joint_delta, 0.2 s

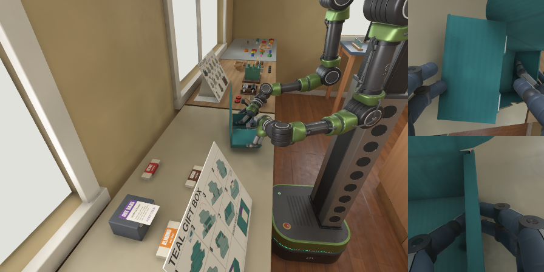R joints -7 -16 97 52 -49 54, 497 -114 876, 69 2 -72, 4 -100 1, 3, tips 0 -11 144, 12 10 145, -12 9 145. L joints 20 -13 103 79 -90 73, 445 142 961, 39 -54 -75, 5 -79 61, 85, tips 0 55 145, 12 -52 147, -12 -43 147. Torso joints 755. Base. Camera 558 1027 1554, 10 -82 -57, -99 -10 -3

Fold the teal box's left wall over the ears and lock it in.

R500495483530523452497t500529481i500478488m500479489 L564525446504441463498t500500500i500500500m500502501 B500500500
